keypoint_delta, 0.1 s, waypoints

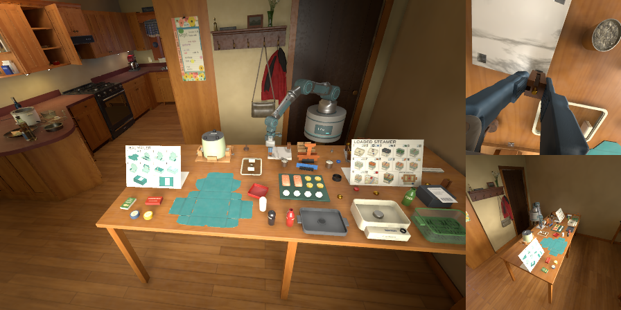R 245 870 1372, 1 100 -1, -19 0 -98, 27. Base. Camera 1730, -4 55 84, 100 7 0

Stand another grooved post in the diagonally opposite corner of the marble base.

R500504499495499474505499526 B500501500
